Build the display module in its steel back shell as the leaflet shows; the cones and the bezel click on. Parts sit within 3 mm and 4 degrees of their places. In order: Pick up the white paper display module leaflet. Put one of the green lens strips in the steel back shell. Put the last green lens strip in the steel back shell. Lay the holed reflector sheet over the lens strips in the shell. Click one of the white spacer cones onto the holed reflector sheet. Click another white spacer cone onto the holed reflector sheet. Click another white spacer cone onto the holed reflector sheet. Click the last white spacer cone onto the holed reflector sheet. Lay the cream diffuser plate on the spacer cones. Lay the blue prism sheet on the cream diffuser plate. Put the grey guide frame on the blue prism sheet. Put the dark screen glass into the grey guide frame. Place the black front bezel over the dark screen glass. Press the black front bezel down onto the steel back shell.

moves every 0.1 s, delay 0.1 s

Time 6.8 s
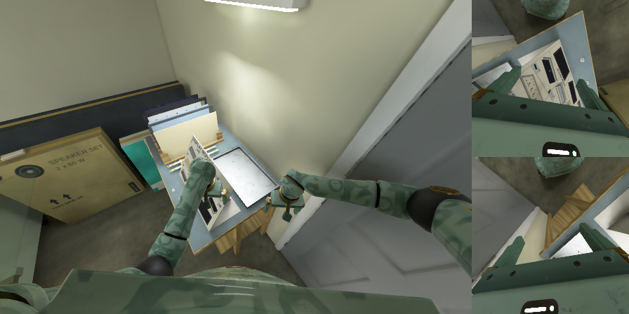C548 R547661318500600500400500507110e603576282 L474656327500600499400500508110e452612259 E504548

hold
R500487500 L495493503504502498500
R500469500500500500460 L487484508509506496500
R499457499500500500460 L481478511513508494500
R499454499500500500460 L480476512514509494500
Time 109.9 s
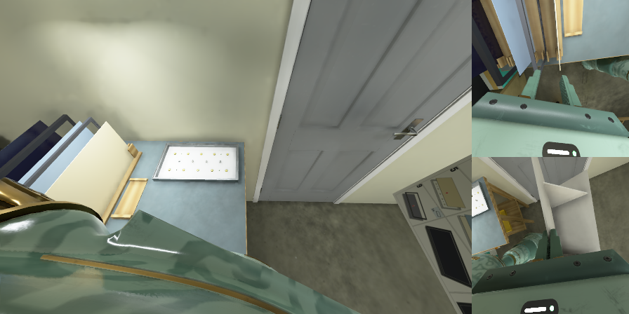C551 R636558259497590543599509487003e617514165 L347592295500600500593500462040e392483278 E522551

B488508487
L499500500 B486510485
B484511482
B482512480
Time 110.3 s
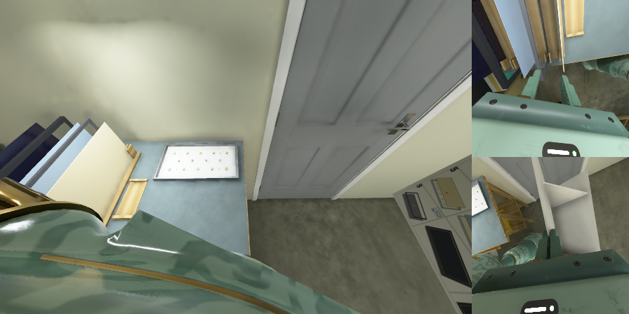C551 R636558259497590543599509487003e617515166 L347592295500600500593500462040e392483278 E522551

B480514478
B479516475
B477517473
B475518471
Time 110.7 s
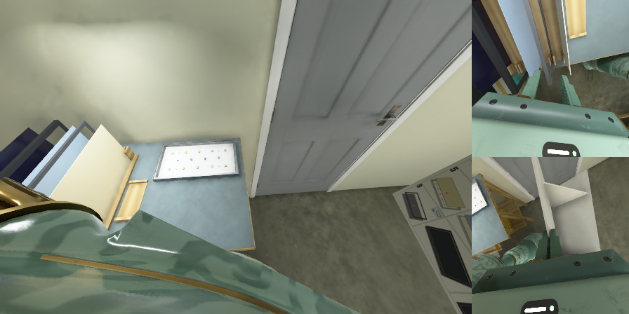C551 R636558259497590543599509487003e617515166 L347592295500600500593500462040e392483279 E522551

B473519470
B471520467
B470522466
B468523464
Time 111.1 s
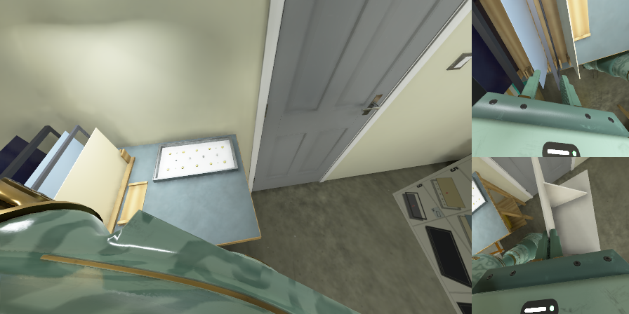C551 R636558259497590543599509487003e617514166 L347592295500600500593500462040e392483278 E522551

B467524463
B466525461
B465526459
B464526458
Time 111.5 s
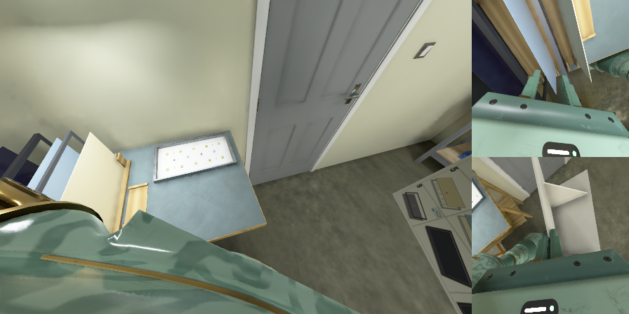C551 R636558259497590543599509487003e617514166 L347592295500600500593500462040e392483278 E522551

B463527458
B462528457
B462528456
B461529456
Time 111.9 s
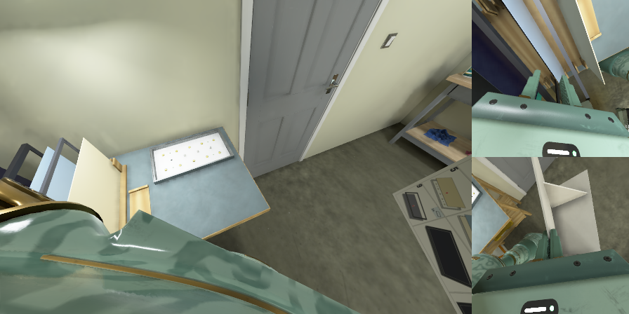C551 R636558259497590543599509487003e617515166 L347592295500600500593500462040e392483279 E522551

B461529455
B460529454
B460529455
B460529455
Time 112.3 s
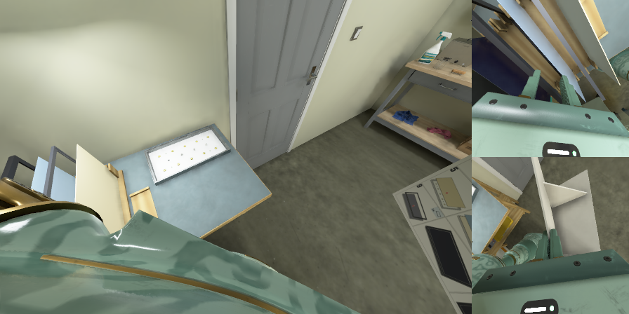C551 R636558259497590543599509487003e617515166 L347592295500600500593500462040e392483279 E522551

B461529455
B461529455
B461529455
B462528456
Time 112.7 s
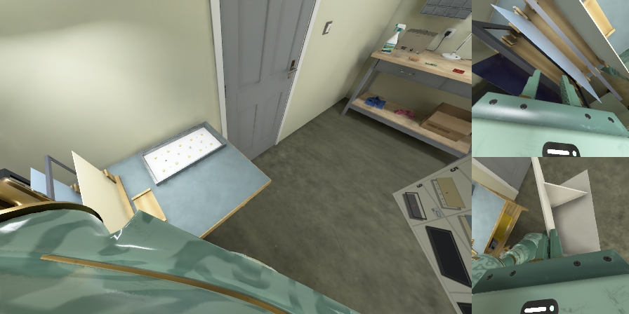C551 R636558259497590543599509487003e617515166 L347592295500600500593500462040e392483279 E522551

B463528457
B463527458
B464526459
B465526460
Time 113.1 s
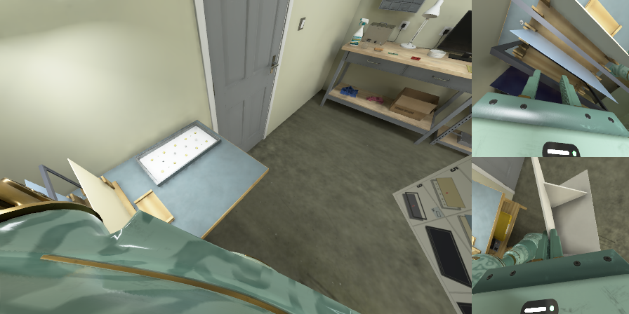C551 R636558259497590543599509487003e617515166 L347592295500600500593500462040e392483279 E522551

B466525461
B467524462
B468523464
B470522466
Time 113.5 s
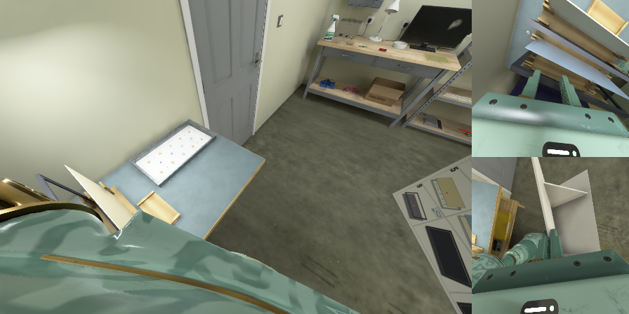C551 R636558259497590543599509487003e617515166 L347592295500600500593500462040e392483279 E522551

B472520468
B473519469
B474518471
B476517473
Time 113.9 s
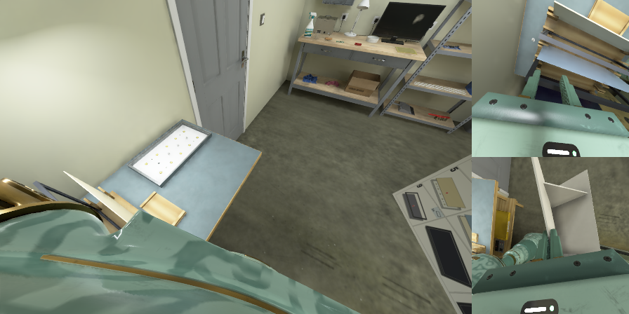C551 R636558259497590543599509487003e617515166 L347592295500600500593500462040e392483279 E522551

B478516475
B480514478
B483512480
B485511482
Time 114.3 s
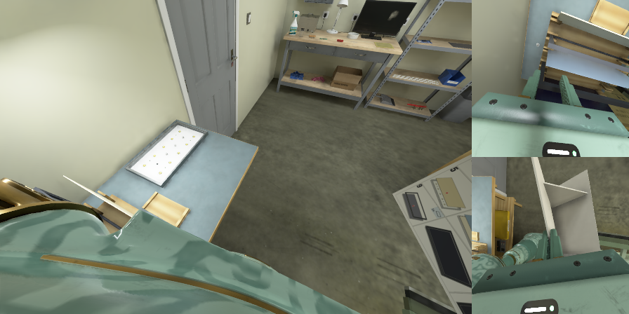C551 R636558259497590543599509487003e617515166 L347592295500600500593500462040e392483279 E522551

B486510485
B488508488
B491506490
B494505492
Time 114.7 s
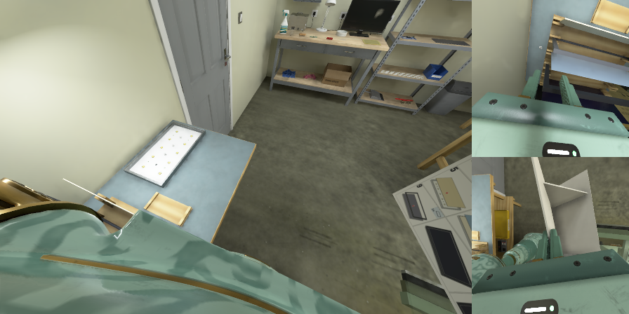C551 R636558259497590543599509487003e617515166 L347592295500600500593500462040e392483279 E522551

B496503494
B497501497
hold
hold
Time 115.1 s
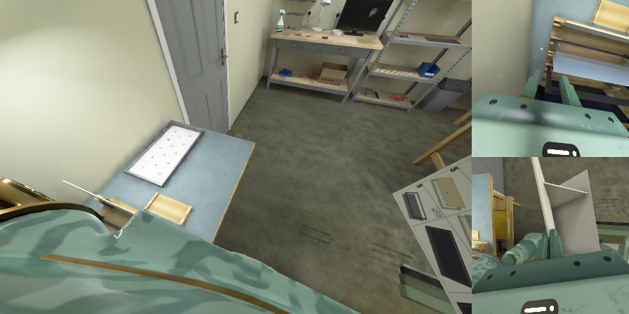C551 R636558259497590543599509487003e617514166 L347592295500600500593500462040e392483278 E522551

hold
hold
L487507500500499500495
L474515499
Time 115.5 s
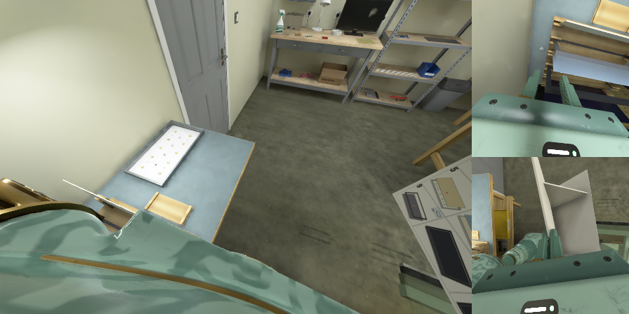C551 R636558259497590543599509487003e617514166 L347592295500600500593500462040e392483278 E522551

L469520502500499500500
L473522506
L483527505
L493532502
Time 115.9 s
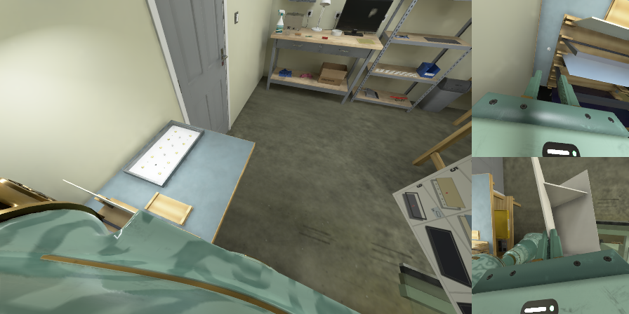C551 R636558259497590543599509487003e617515166 L336600297501600500593500464035e384494280 E522551

L499534501
L500535500
L499535500
L499535500
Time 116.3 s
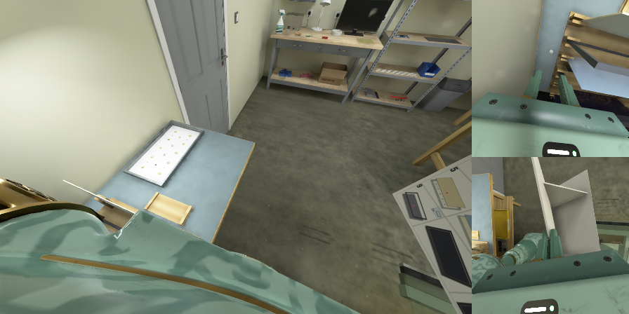C551 R636558259497590543599509487003e617515166 L334615297500600500593500463035e378505282 E522551

L500535500
L501535500
L500535500
L499533500
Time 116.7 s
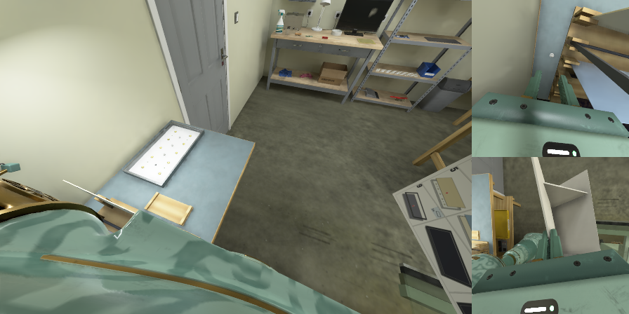C551 R636558259497590543599509487003e617514166 L334631297500600500593500464035e374517283 E522551

L500523500
L500512499
L500504499
hold
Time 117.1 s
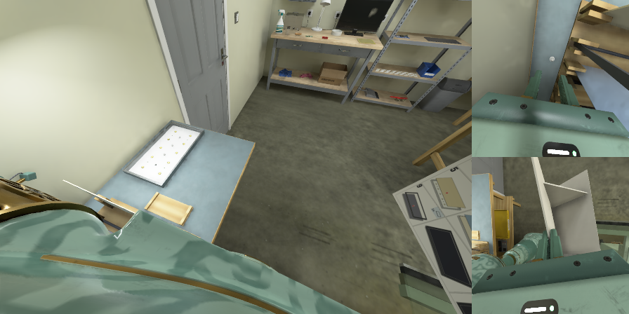C551 R636558259497590543599509487003e617514166 L334641297500600500593500464035e372526284 E522551

hold
hold
L500515501
L500530501
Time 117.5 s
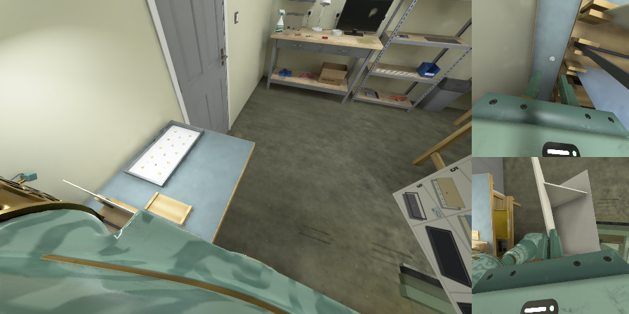C551 R636558259497590543599509487003e617515166 L334642297500600500593500464035e372526284 E522551

L500536501
L500533500
L500523500
L500512500
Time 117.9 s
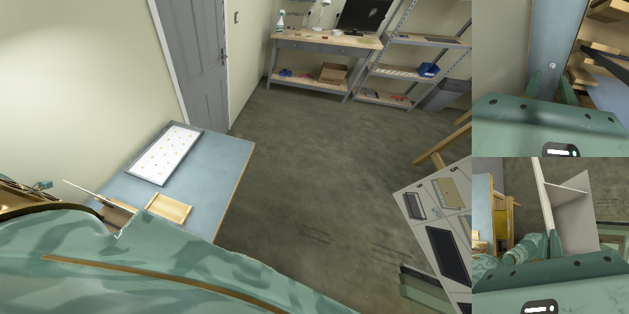C551 R636558259497590543599509487003e617514166 L334657297500600500593500463035e372540285 E522551

L500504499
L500501499
hold
hold
L501507499500500497500
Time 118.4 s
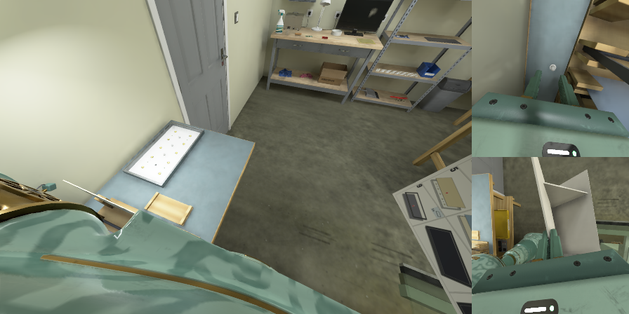C551 R636558259497590543599509487003e617515166 L334659297500600500593500463035e372543286 E522551

L502514499500500495500
L502517499500500495500
L501517499501500496500
L501516499
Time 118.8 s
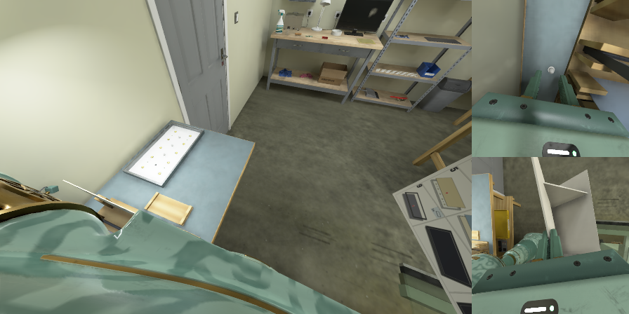C551 R636558259497590543599509487003e617514166 L335664297506600500593495463035e374551286 E522551

L500515499
L500511500500500500500
L500507500
L500503500
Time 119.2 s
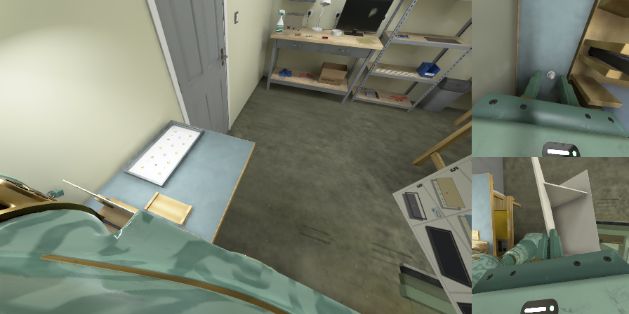C551 R636558259497590543599509487003e617515166 L335670297508600501593493463035e375559285 E522551

hold
hold
L499500500500500500466
hold
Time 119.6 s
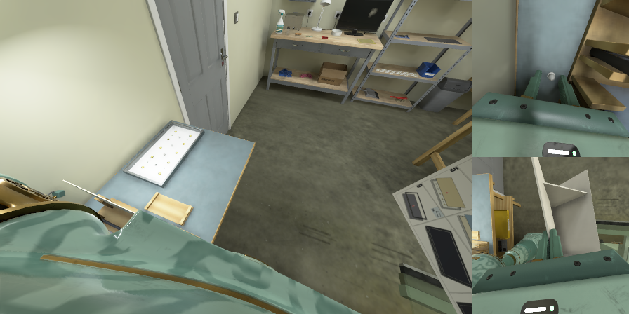C551 R636558259497590543599509487003e617515166 L335671297508600501593493463035e376560285 E522551

L500500500
hold
hold
hold
L500493500
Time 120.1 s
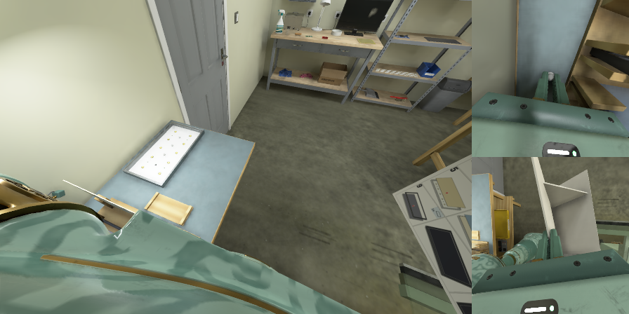C551 R636558259497590543599509487003e617515166 L335671297508600501593493463011e376560285 E522551

L500486500
L499480500500500501500
L499478501500500503500
L498476501499500504500
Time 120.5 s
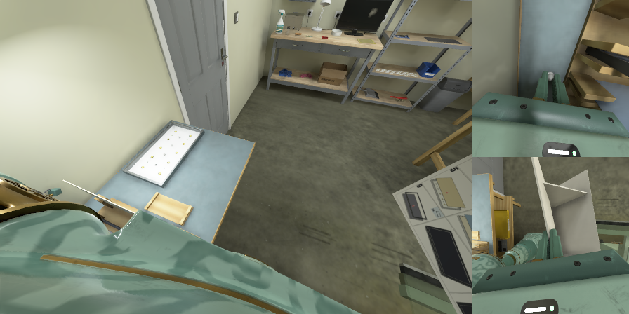C551 R636558259497590543599509487003e617515166 L335666297507600501593494463011e374553286 E522551

L498475501499500504500
L498469501500500503500
L499464500500500502500
L499460500
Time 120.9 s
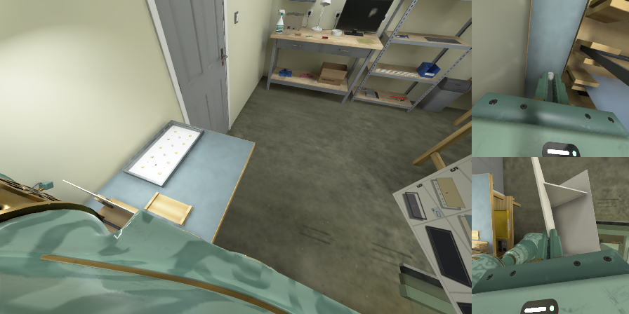C551 R636558259497590543599509487003e617515166 L334654297501600500593500463011e372539285 E522551

L500459499
L500458500
L500458500
L500459500
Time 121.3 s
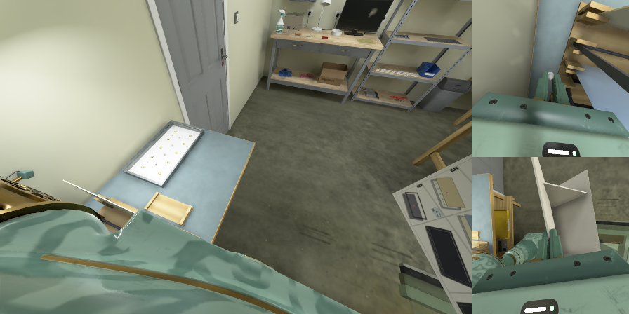C551 R636558259497590543599509487003e617515166 L334636297499600500593501463011e373521284 E522551

L500459500
L499459499
L500458499
L501459500
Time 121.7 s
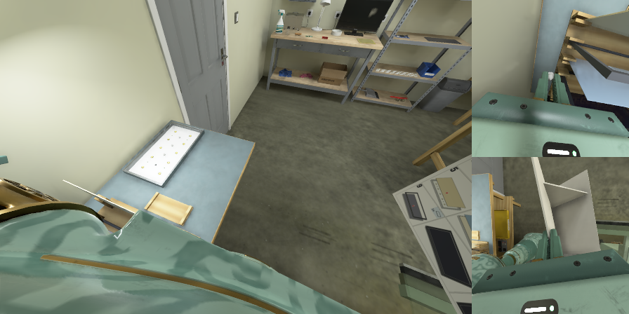C551 R636558259497590543599509487003e617514166 L334618297499600500593501464011e377507282 E522551

L503460499
L512465495e518471497
L522471491
L530476488
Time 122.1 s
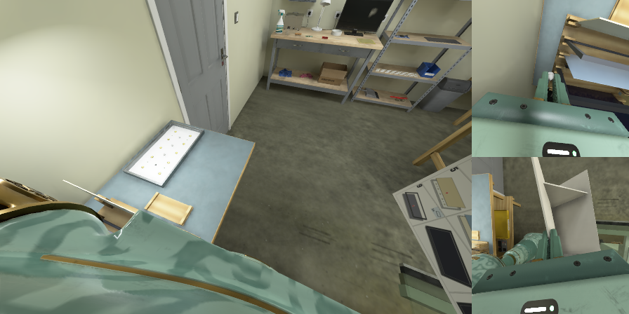C551 R636558259497590543599509487003e617515166 L337600296500600500593501463011e384493279 E522551

L531481488
L520490492
hold
L500501500
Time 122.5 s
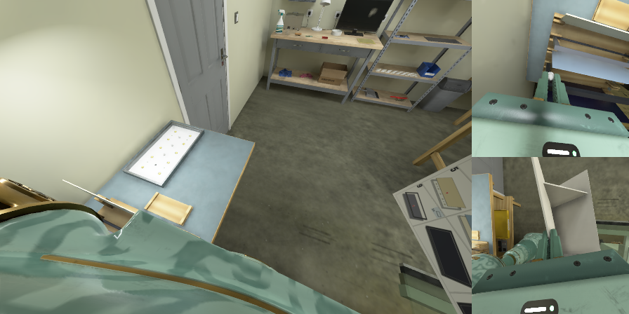C551 R636558259497590543599509487003e617514166 L348592292499600500593501463011e392482276 E522551

hold
hold
B502499502
B505498505
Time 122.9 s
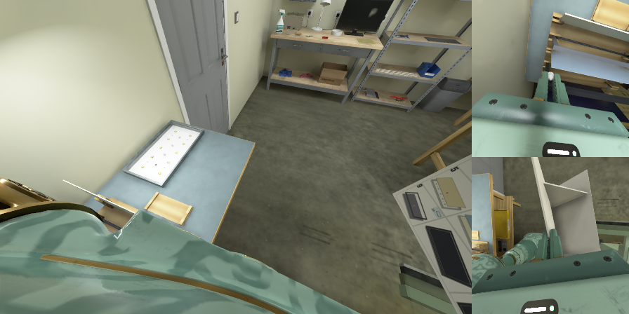C551 R636558259497590543599509487003e617514166 L348592292500600500593500464011e392482276 E522551

B509497508
B513496511
B516495515
B520493518
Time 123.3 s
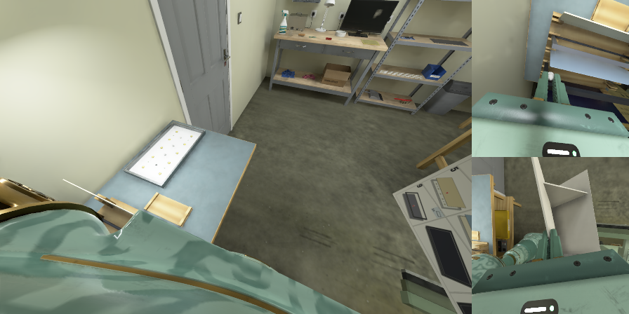C551 R636558259497590543599509487003e617514166 L348592292500600500593500464011e392482276 E522551

B523492520
B526492523
B528491526
B531490528
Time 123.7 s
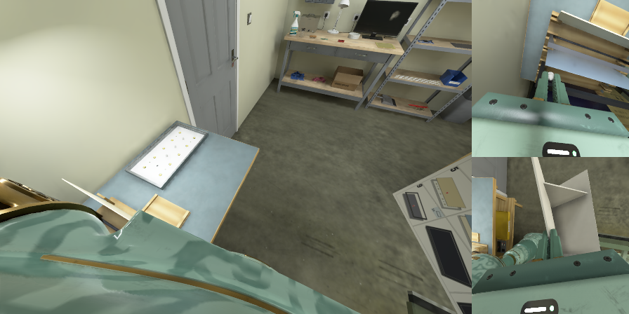C551 R636558259497590543599509487003e617514166 L348592292500600500593500464011e392482276 E522551

B533489530
B535489532
B536488533
B538488534
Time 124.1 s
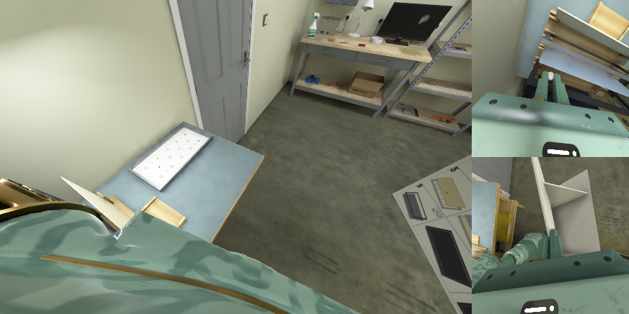C551 R636558259497590543599509487003e617514166 L348592292500600500593500464011e392482276 E522551

B539488534
B539488535
B539487535
B538488535
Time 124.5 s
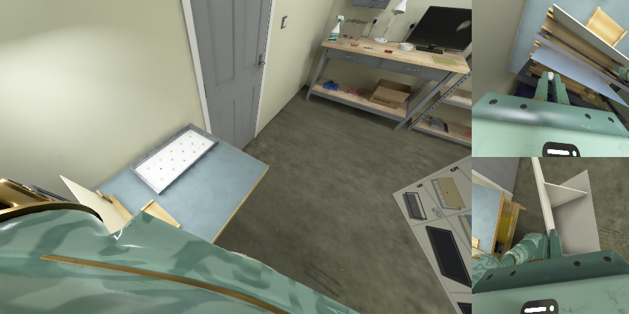C551 R636558259497590543599509487003e617514166 L348592292500600500593500464011e392482276 E522551

B538488534
B537488533
B535489532
B534489531
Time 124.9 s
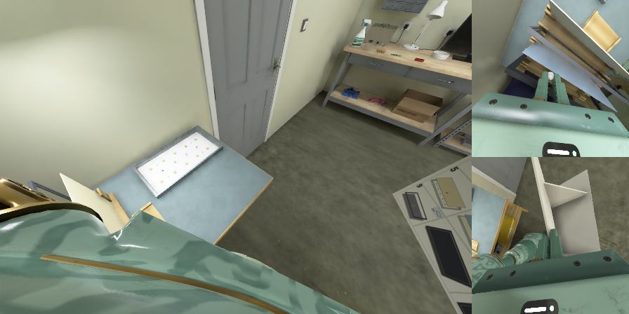C551 R636558259497590543599509487003e617514166 L348592292500600500593500464011e392482276 E522551

B532490528
L499500499 B529491526
B526491524
B523492521
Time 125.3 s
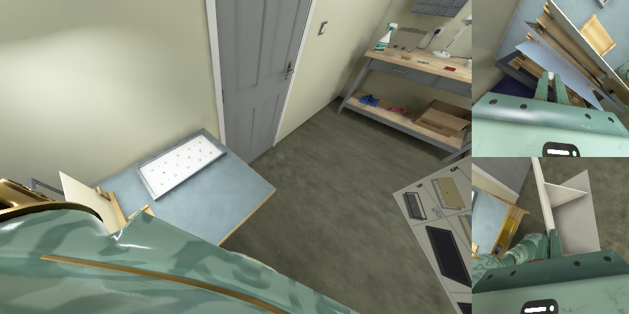C551 R636558259497590543599509487003e617514166 L348592292500600500593500464011e392482276 E522551

B520493518
B517494515
B514496512
B510497509
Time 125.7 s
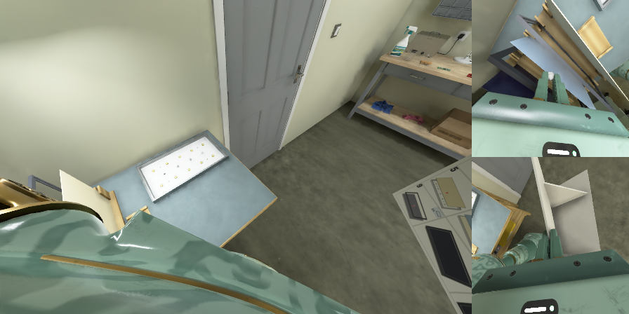C551 R636558259497590543599509487003e617514166 L348592292500600500593500464011e392482276 E522551

B506498506
hold
hold
hold
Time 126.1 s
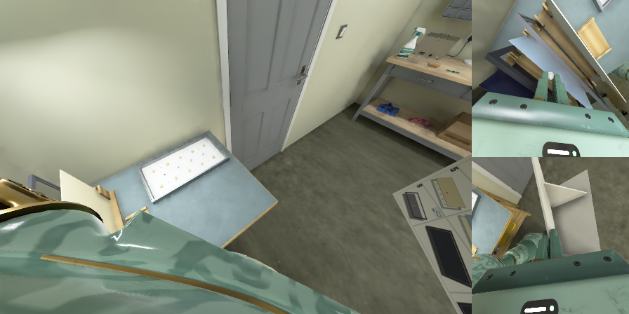C551 R636558259497590543599509487003e617514166 L348592292500600500593500464011e392482276 E522551

hold
hold
L509506522506502500500
L518512543513504499500
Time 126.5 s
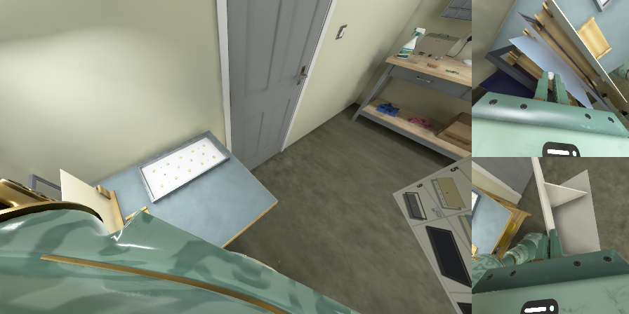C551 R636558259497590543599509487003e617514166 L348592292500600500593500464011e392482276 E522551

L523515550516504499500
L526515548518502500500
L529515546519499501500
L531516543518496502500
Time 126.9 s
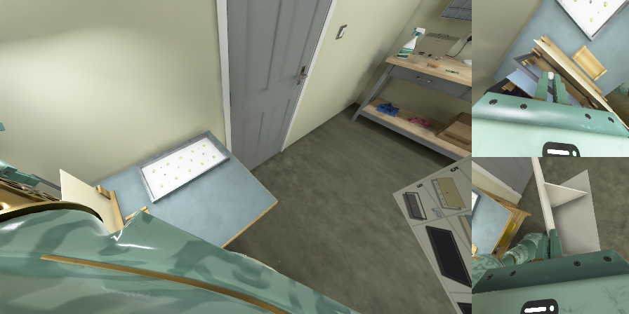C551 R636558259497590543599509487003e617514166 L358599311501598521591508460011e388485272 E522551

L532520540516493502500
L532525537515491502500
L531529533512489502500
L530532530509488501500e482540518
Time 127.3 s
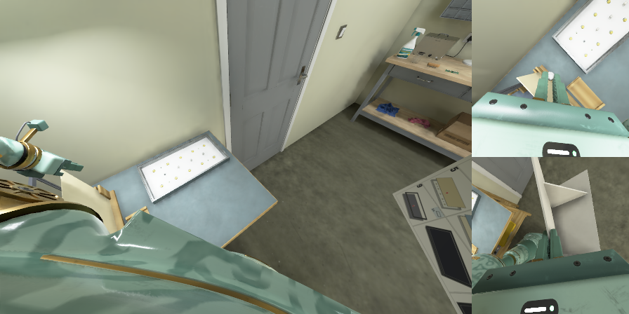C551 R636558259497590543599509487003e617514166 L371608329495590544594519472011e380494271 E522551

L530535527505487500500e486544525
L530536526502486499500e490546529
L529537524498486498500e494549529
L528538522495486497500
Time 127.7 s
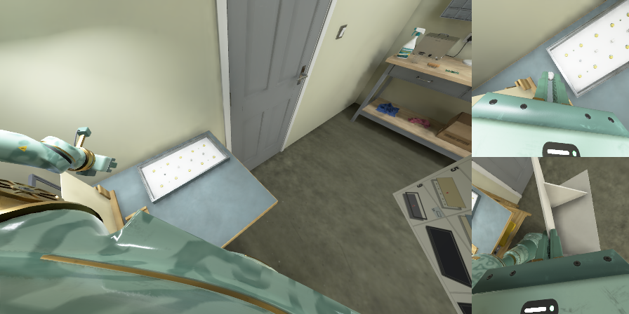C551 R636558259497590543599509487003e617514166 L384622341486586549597521492011e375513282 E522551

L528540520491487495500
L528539520489489494500
L526538519487491493500
L524537519486493492500
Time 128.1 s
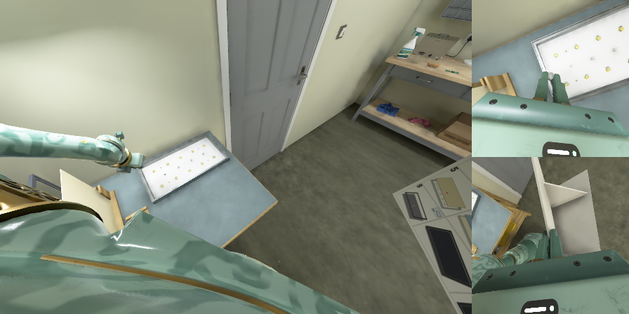C551 R636558259497590543599509487003e617514166 L397640350483592535599514509011e374538291 E522551

L522536518485496491500
L519535517485498491500
L514533514488500492500
L509530510491501494500
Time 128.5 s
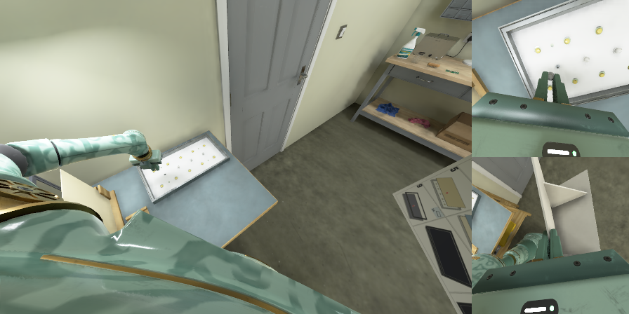C551 R636558259497590543599509487003e617514166 L407656358494599512599504513011e383563296 E522551

L504521505
L501510502
L499503500
hold
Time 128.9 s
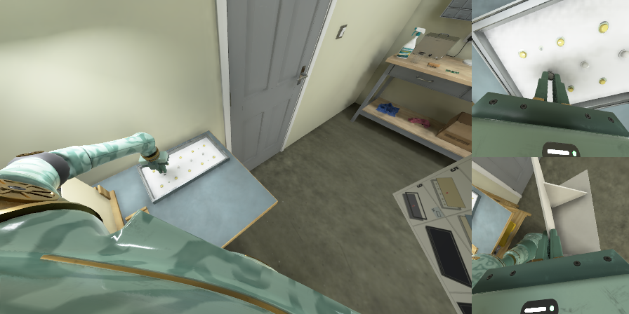C551 R636558259497590543599509487003e617514166 L410666361500600503599500512011e391573300 E522551

hold
L499500500
L499501499
L500503497
L500506496499500499500
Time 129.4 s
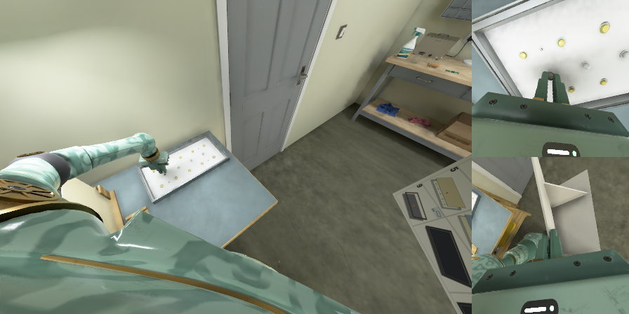C551 R636558259497590543599509487003e617514166 L409666361499600504599500512011e391573300 E522551

L500507497
L500507498500500500500
L501508499
L500510499
